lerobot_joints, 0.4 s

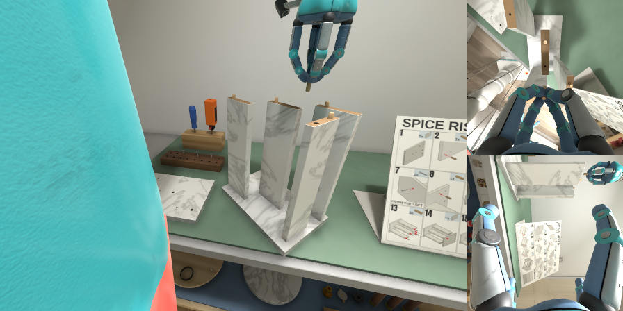R joints -13 22 -28 111 -76 25 133, 352 -80 167, 59 81 -1, 57 -41 71, 126, tips 0 -86 115, 86 0 115, 0 86 115, -86 0 115. L joints 91 77 -81 114 104 -84 -77, 415 298 367, 1 0 -100, 67 75 1, 2, tips 0 6 123, 9 0 122, 0 -9 123, -6 0 122. Torso joints 619. Base. Head 59 30. Camera 122 78 399, 45 74 -50, 86 -52 0
{"right_j1.pos": -13.1, "right_j2.pos": 21.8, "right_j3.pos": -28.1, "right_j4.pos": 110.6, "right_j5.pos": -75.6, "right_j6.pos": 24.8, "right_j7.pos": 133.1, "right_grip.pos": 100, "right_thumb_x.pos": 0.0, "right_thumb_y.pos": -85.7, "right_thumb_z.pos": 115.0, "right_index_x.pos": 85.7, "right_index_y.pos": 0.0, "right_index_z.pos": 114.7, "right_middle_x.pos": 0.0, "right_middle_y.pos": 86.2, "right_middle_z.pos": 114.7, "right_ring_x.pos": -85.6, "right_ring_y.pos": 0.0, "right_ring_z.pos": 115.0, "left_j1.pos": 91.4, "left_j2.pos": 76.6, "left_j3.pos": -81.3, "left_j4.pos": 113.6, "left_j5.pos": 104.0, "left_j6.pos": -84.3, "left_j7.pos": -76.8, "left_grip.pos": 1, "left_thumb_x.pos": 0.0, "left_thumb_y.pos": 6.4, "left_thumb_z.pos": 122.6, "left_index_x.pos": 8.8, "left_index_y.pos": 0.0, "left_index_z.pos": 122.4, "left_middle_x.pos": 0.0, "left_middle_y.pos": -8.6, "left_middle_z.pos": 122.8, "left_ring_x.pos": -6.3, "left_ring_y.pos": 0.0, "left_ring_z.pos": 122.4, "t1.pos": 619.2, "forward.pos": 0.0, "left.pos": 0.0, "turn_left.pos": 0.0, "pan.pos": 59.0, "tilt.pos": 29.9}

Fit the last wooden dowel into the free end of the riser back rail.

{"right_j1.pos": -13.1, "right_j2.pos": 21.7, "right_j3.pos": -28.2, "right_j4.pos": 110.6, "right_j5.pos": -75.7, "right_j6.pos": 24.7, "right_j7.pos": 133.1, "right_grip.pos": 100, "right_thumb_x.pos": 0.0, "right_thumb_y.pos": -86.1, "right_thumb_z.pos": 115.1, "right_index_x.pos": 85.8, "right_index_y.pos": 0.0, "right_index_z.pos": 114.6, "right_middle_x.pos": 0.0, "right_middle_y.pos": 87.1, "right_middle_z.pos": 114.2, "right_ring_x.pos": -85.7, "right_ring_y.pos": 0.0, "right_ring_z.pos": 114.9, "left_j1.pos": 93.6, "left_j2.pos": 72.4, "left_j3.pos": -79.8, "left_j4.pos": 122.7, "left_j5.pos": 105.0, "left_j6.pos": -83.4, "left_j7.pos": -80.2, "left_grip.pos": 0, "left_thumb_x.pos": 1.0, "left_thumb_y.pos": -9.7, "left_thumb_z.pos": 112.5, "left_index_x.pos": -16.2, "left_index_y.pos": -1.0, "left_index_z.pos": 104.4, "left_middle_x.pos": 2.0, "left_middle_y.pos": 17.5, "left_middle_z.pos": 103.8, "left_ring_x.pos": 15.7, "left_ring_y.pos": -1.0, "left_ring_z.pos": 107.2, "t1.pos": 619.5, "forward.pos": 0.3, "left.pos": 0.0, "turn_left.pos": 0.0, "pan.pos": 58.9, "tilt.pos": 30.0}
